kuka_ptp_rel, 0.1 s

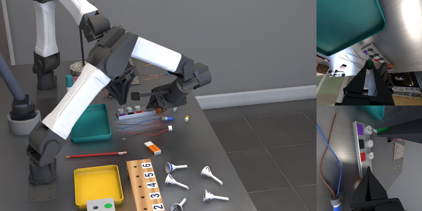R joints 27 49 71 53 41 10, 391 18 21, -27 70 -65, -22 62 76, 0. L joints 51 7 115 27 94 6, 305 12 53, 38 -35 -86, 69 73 1, 10. Camera 183 -1492 779, 14 89 -44, 99 -17 -2

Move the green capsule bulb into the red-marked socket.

L: PTP_REL {A1 -0.37, A2 0.00, A3 -0.51, A4 0.58, A5 -0.09, A6 -0.18}
L: GRIP(5.6)
